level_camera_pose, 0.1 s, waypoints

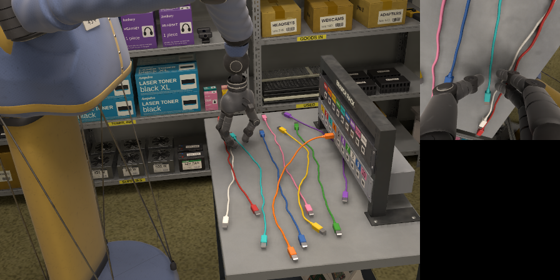R 38 779 1387, -1 100 3, -91 0 -41, 22, tips 0 -23 176, 15 22 178, -15 22 178. Base. Camera 802, -3 49 87, 100 7 0
R510695597499600503409500459022t500500500i500500500m500500500 B500500500

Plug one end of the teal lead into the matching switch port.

R508695600499600503408500460022t500499500i500501500m500500501
